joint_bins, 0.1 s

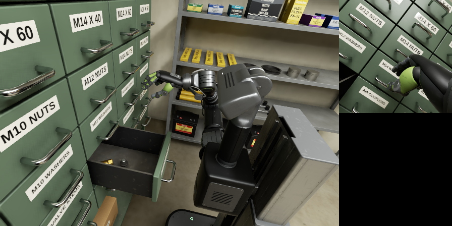R joints 152 86 100 135 -93 -78 54, 355 -149 206, 68 17 -71, 72 -1 69, 30, tips 16 27 113, 25 73 114, 7 73 114, -12 46 64, -26 44 58. Torso joints 495. Camera 195 445 524, 11 -82 -56, -98 -19 9

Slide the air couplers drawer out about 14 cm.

132 128 124 128 128 128 128 92 128 128 128 128 128 128 128 128 128 128 128 128 128 128 128 120
